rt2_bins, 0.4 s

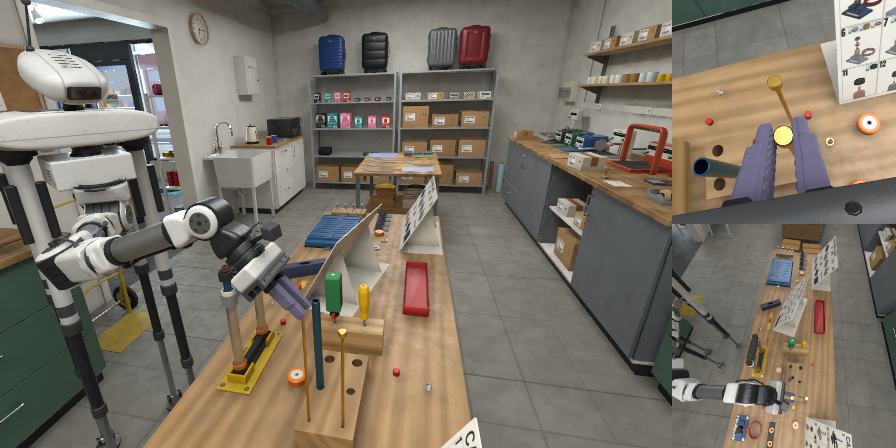R 998 87 329, 61 34 -72, 49 -87 1, 15. Base. Camera 1414 -251 685, -65 68 -35, 73 68 -3

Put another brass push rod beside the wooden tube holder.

0 128 129 118 128 128 128 255 128 128 128
